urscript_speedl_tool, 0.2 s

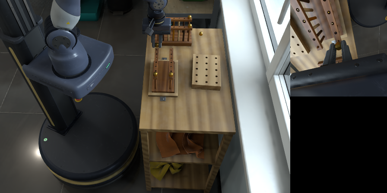R 16 856 910, 0 100 0, -100 0 7, 16. Base. Camera 992, -3 80 60, 100 4 0

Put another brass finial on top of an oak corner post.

speedl(in_tool([0.006, -0.002, 0.032, 0.00, 0.00, 0.00]), a=5)
rq_move(255)
set_base([0.000, 0.000, 0.00])
